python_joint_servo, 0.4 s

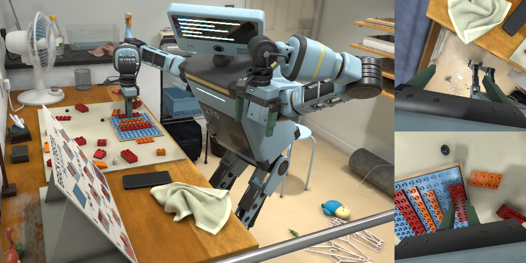R joints 144 69 -105 133 -78 90 -102, 370 -294 34, 0 0 -100, -25 -97 0, 25. L joints 37 121 22 116 131 -100 34, 333 384 228, 0 0 -100, 0 -100 0, 110. Torso joints 379. Base. Camera 1057 1035 645, -57 -71 -42, -79 61 5
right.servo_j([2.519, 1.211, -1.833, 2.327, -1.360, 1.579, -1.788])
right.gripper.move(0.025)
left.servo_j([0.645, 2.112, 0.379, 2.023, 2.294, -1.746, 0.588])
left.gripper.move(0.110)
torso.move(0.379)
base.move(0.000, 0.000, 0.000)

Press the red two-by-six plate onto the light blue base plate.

right.servo_j([2.521, 1.210, -1.831, 2.324, -1.355, 1.584, -1.791])
right.gripper.move(0.040)
left.servo_j([0.645, 2.111, 0.379, 2.024, 2.294, -1.746, 0.588])
